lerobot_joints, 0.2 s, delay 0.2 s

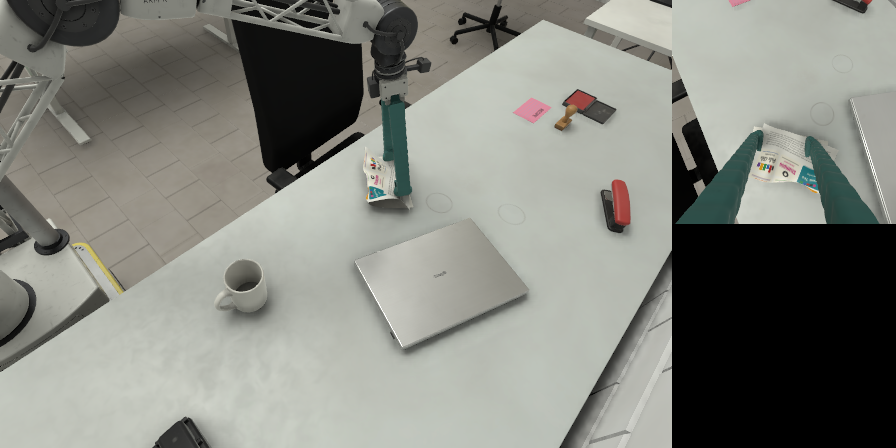R joints -65 42 67 -3 60 12, 533 984 780, 12 17 -98, 81 -59 0, 109. Torso joints 185. Camera 943 306 1535, -41 45 -79, 70 71 4
{"j1.pos": -65.2, "j2.pos": 41.8, "j3.pos": 66.8, "j4.pos": -2.6, "j5.pos": 59.7, "j6.pos": 12.3, "grip.pos": 57, "t1.pos": 184.6}

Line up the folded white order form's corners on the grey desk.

{"j1.pos": -66.2, "j2.pos": 42.4, "j3.pos": 65.8, "j4.pos": -5.7, "j5.pos": 61.0, "j6.pos": 27.2, "grip.pos": 57, "t1.pos": 184.5}
